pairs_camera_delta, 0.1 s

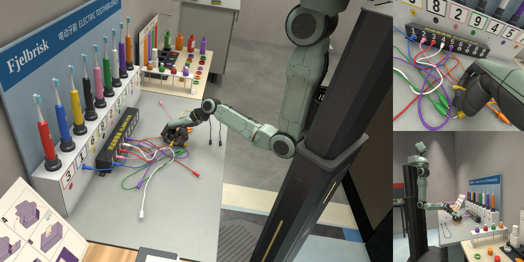R -109 67 1298, -24 90 35, -90 -35 28, 0, tips 23 46 127, 24 72 129, 8 53 77, -13 50 69. Base. Camera 844, 11 -79 -60

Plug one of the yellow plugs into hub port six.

position x=+1 y=-2 z=-2 rotation rx=-0.6 ry=-0.3 rz=-1.0 thumb thumb_x=+1 thumb_y=+6 thumb_z=-3 index index_x=+1 index_y=-7 index_z=-3 middle middle_x=+0 middle_y=+0 middle_z=-1 ring ring_x=+0 ring_y=+0 ring_z=-1 | base forward=+0 left=+0 turn_left=+0.0
